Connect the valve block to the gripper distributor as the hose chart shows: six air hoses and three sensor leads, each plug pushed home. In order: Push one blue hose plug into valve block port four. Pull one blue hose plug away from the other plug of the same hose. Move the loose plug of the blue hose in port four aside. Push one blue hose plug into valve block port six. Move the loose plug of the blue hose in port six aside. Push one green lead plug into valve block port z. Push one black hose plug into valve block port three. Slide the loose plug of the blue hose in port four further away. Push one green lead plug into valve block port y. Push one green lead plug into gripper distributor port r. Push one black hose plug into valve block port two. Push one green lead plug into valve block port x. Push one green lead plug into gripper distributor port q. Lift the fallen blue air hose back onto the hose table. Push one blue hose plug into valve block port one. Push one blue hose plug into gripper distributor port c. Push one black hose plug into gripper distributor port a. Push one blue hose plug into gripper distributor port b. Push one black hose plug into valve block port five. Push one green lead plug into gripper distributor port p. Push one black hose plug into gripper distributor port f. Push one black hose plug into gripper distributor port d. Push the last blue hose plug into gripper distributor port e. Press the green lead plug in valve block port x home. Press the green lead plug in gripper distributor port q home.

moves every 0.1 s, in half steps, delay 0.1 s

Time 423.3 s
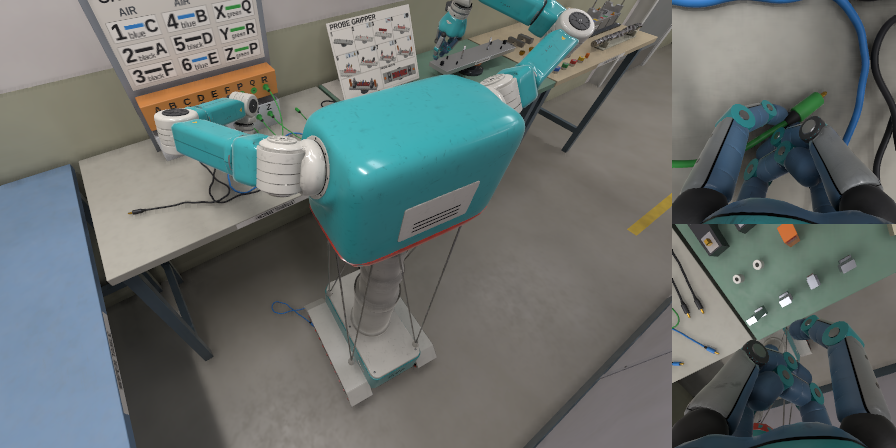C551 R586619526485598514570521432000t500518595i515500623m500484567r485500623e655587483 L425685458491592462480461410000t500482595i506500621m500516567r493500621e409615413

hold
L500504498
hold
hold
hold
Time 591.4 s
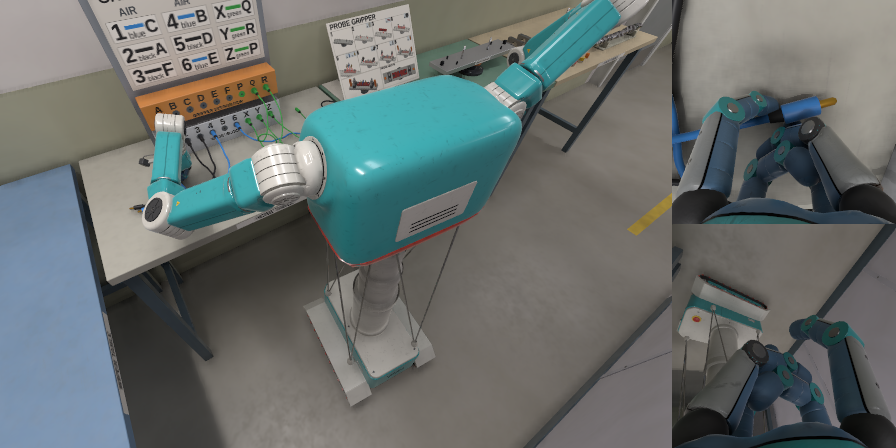C551 R654665494513596475527472408000t500518595i515500623m500484567r485500623e655560458 L374683444474597504405474518000t500482595i515500622m500516567r490500622e404645373

Lr497500500
hold
hold
R479484508504496502500 L504486498
R453468518508490503500 L506474498500502500500
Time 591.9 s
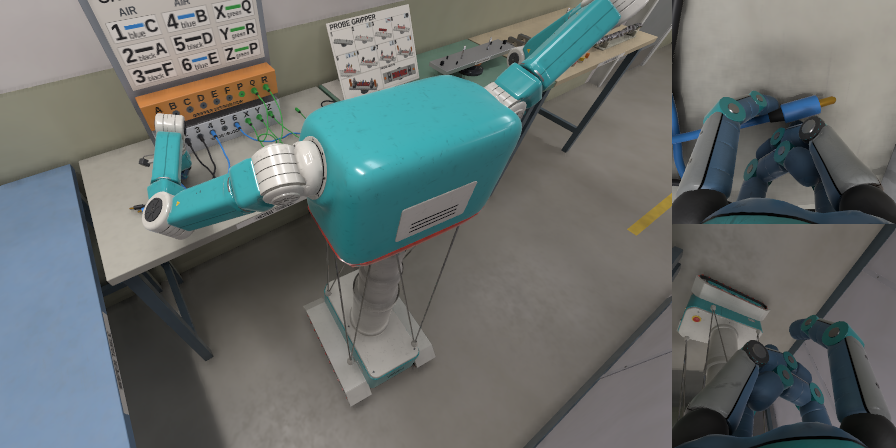C551 R654665494513596475527473408000t500518595i515500623m500484567r485500623e655559458 L374683444474597504405474518000t500482595i516500623m500516567r485500623e404645373

R428454528512486505500 L510454495502508502500e485470487
R411444537515482507500 L513440491502516506500e478458476
R403438540515480509500 L513442485505530512500
R401438540515480511500 L512456477507542515500
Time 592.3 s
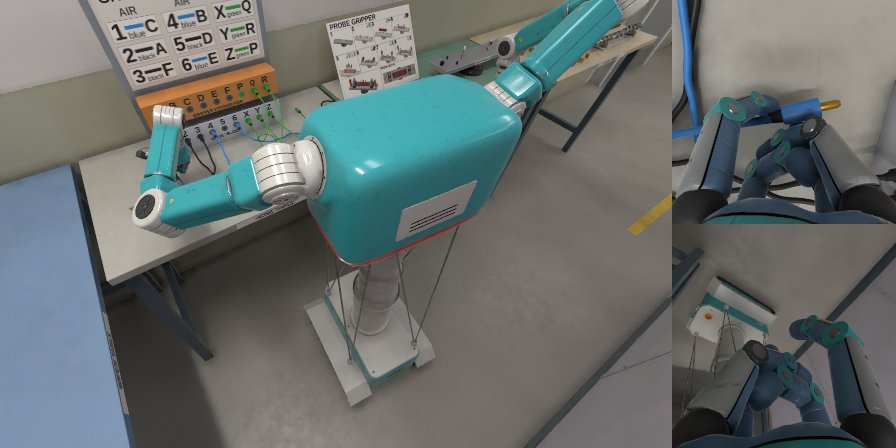C551 R640656501512598485537482409000t500518595i515500623m500484567r485500623e653557456 L376674443472596507407472524000t500482595i516500623m500516567r485500623e402639370

R399436540517480513500 L510460471509548515500
R403438540515480513500 L510464469509550515500r500500501
R413444537513482511500 L510472473511546513500
R422452534511484509500e509532533 L506480477511540511500
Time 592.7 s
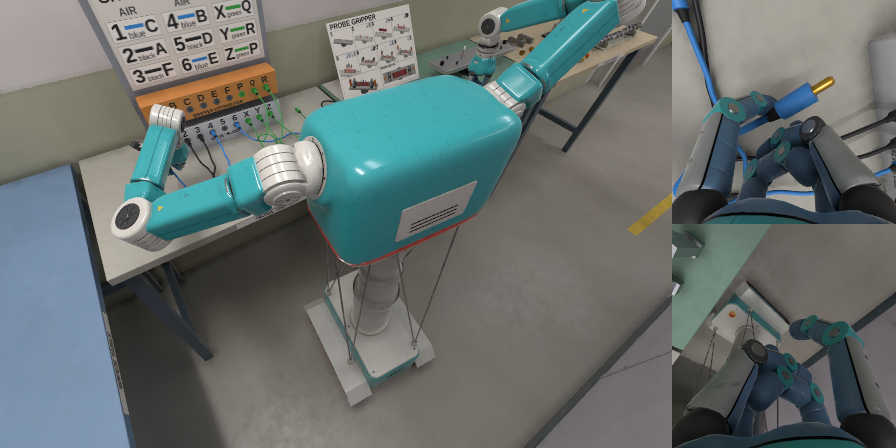C551 R617642510505600498552496414000t500518595i515500623m500484566r485500623e654559458 L378666438466591523425459552000t500482595i516500623m500516567r485500623e400633356

R424454532511484509500e493516535 L503492484509532509500
R422454532511484511500e470486528 L499516492506520506500
R420452532511484511500 L494536500504512504500
R413446537511482513500 L492538505502506502500
